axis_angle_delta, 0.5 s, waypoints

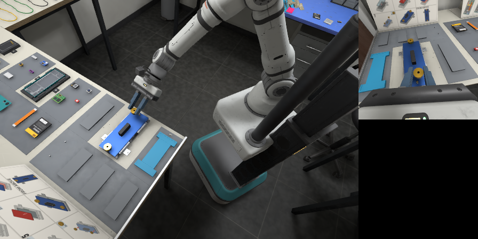R 223 576 75, -32 73 -61, 92 40 0, 26. Base. Camera -217 654 700, 44 -30 -85, -46 -88 7

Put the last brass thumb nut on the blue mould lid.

position: -0.1 -1.7 -1.1; rotation: -0.57 0.18 0.80 1.0; gripper: 1.9
base: 0.0 0.0 0.0
